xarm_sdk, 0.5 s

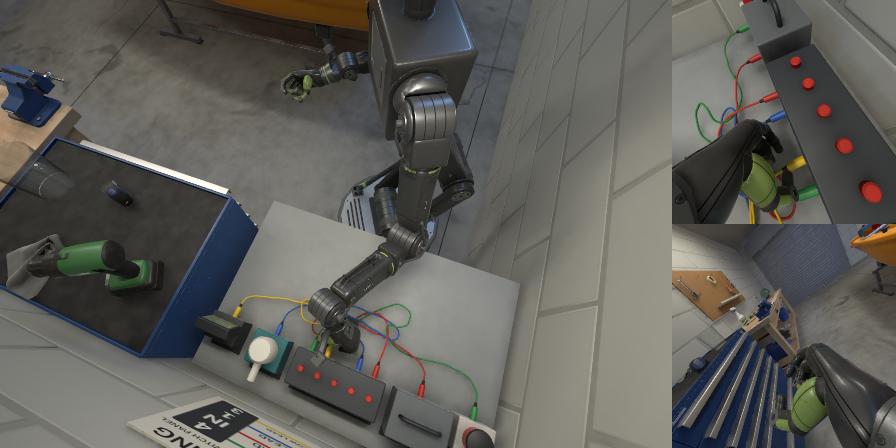R 357 -188 142, 70 65 -30, 68 -73 -2, 15, tips 17 25 107, 17 68 107, 6 44 74, -10 40 66, -21 39 59. L 311 604 49, 49 9 -87, 81 -40 42, 16, tips 17 -25 106, 17 -68 108, 6 -44 73, -10 -40 65, -21 -39 59. Base. Camera 240 635 954, 2 -39 -92, -99 13 -7
right.set_servo_cartesian([357.5, -188.2, 142.4, -175.5, -72.8, 38.5])
right.set_gripper_position(135)
right.move_thumb(17.1, 25.4, 106.5)
right.move_index(17.2, 67.8, 107.4)
right.move_middle(6.5, 43.5, 74.0)
right.move_ring(-10.3, 40.3, 66.2)
right.move_little(-21.2, 39.3, 59.2)
left.set_servo_cartesian([311.5, 604.4, 49.4, 154.4, -15.5, 70.9])
left.set_gripper_position(139)
left.move_thumb(17.3, -25.2, 106.4)
left.move_index(17.1, -68.2, 107.5)
left.move_middle(6.3, -43.6, 73.3)
left.move_ring(-9.8, -40.2, 64.8)
left.move_little(-21.3, -39.2, 58.5)
base.move(0.0, 0.0, 0.0)

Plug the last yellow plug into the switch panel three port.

right.set_servo_cartesian([356.7, -188.4, 142.6, -175.4, -72.9, 38.4])
right.set_gripper_position(139)
right.move_thumb(17.1, 25.1, 106.8)
right.move_index(17.2, 67.7, 107.4)
right.move_ring(-10.3, 40.4, 66.2)
right.move_little(-21.7, 39.5, 58.8)
left.set_servo_cartesian([232.1, 544.6, 103.8, 150.4, -15.7, 53.5])
left.set_gripper_position(133)
left.move_thumb(17.3, -25.3, 106.3)
left.move_index(17.1, -68.6, 107.8)
left.move_middle(6.3, -43.6, 74.3)
left.move_ring(-9.8, -39.8, 66.3)
left.move_little(-20.9, -38.9, 59.5)
base.move(0.1, 0.1, 0.0)
